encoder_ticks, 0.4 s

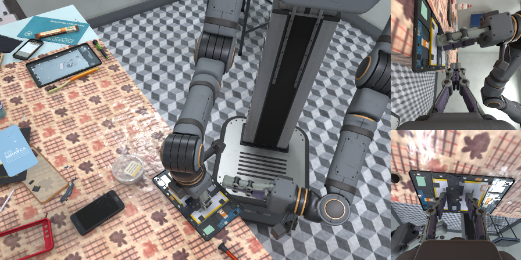R joints 30 3 70 10 -110 35, 529 -215 25, -17 12 -98, -57 -82 0, 45. L joints 33 -13 30 75 -84 -25, 494 -144 55, -14 -99 -9, -2 -9 100, 0. Torso joints 705. Camera 909 -164 756, -62 -10 -78, -20 98 3
2385,2085,2847,2158,802,2447,45,2427,1897,2389,2904,1098,1758,0,705

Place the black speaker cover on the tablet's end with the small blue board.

2381,2084,2848,2157,805,2447,30,2429,1897,2386,2904,1098,1757,0,705
